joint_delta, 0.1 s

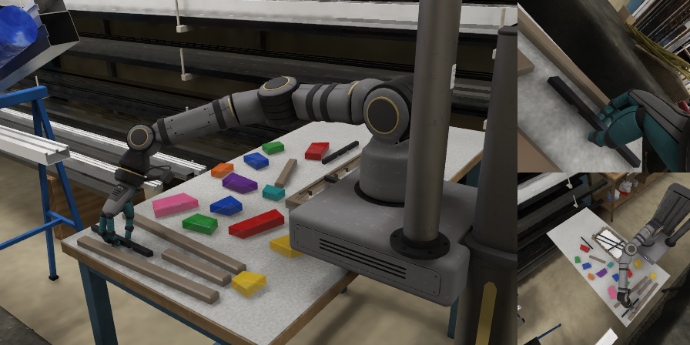R joints 7 93 73 51 -48 53 -63, 549 290 13, 0 0 -100, -2 100 0, 19, tips 13 23 105, 18 55 106, 4 55 105. Torso joints 580. Base. Camera -333 849 575, 60 -70 -39, -77 -64 -4

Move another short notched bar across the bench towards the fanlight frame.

R493501500494501500500488t500507500i500493500m500495500
